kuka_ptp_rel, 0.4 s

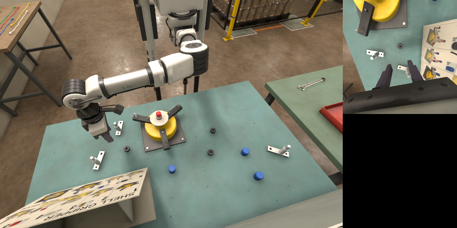R joints 4 105 92 80 75 91 -4, 653 -414 165, -1 1 -100, 99 17 -1, 42. Torso joints 643. Base. Camera 998 -224 679, -58 10 -81, 24 97 -5

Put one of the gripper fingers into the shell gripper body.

PTP_REL {A1 16.21, A2 -5.06, A3 4.24, A4 -24.23, A5 3.18, A6 -0.55, A7 8.33}
